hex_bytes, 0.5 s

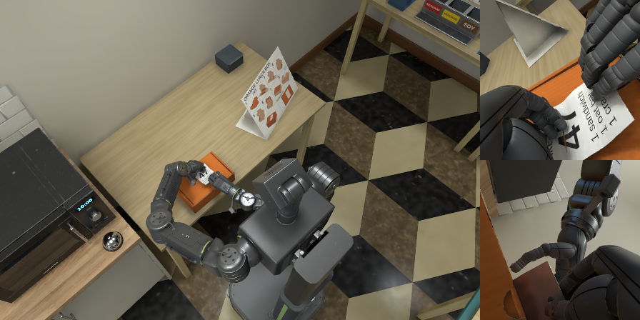R -157 1546 763, -49 49 72, -67 -74 4, 0, tips 14 39 104, 16 48 105, 3 42 105, -11 41 102, -23 42 92. L -220 1561 786, 5 100 -6, -55 -2 -84, 41, tips 13 -12 104, 18 -67 105, 3 -66 105, -10 -67 102, -23 -69 91. Base. Camera 2437, -2 87 48, 100 2 0

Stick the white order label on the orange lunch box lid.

7FC7F27F6800800800FFF8078407D98067D57EA7FF7ED7F98008008008008008007FD80480480080080078D8008008008008008008047EC80C800800800800800800800800800
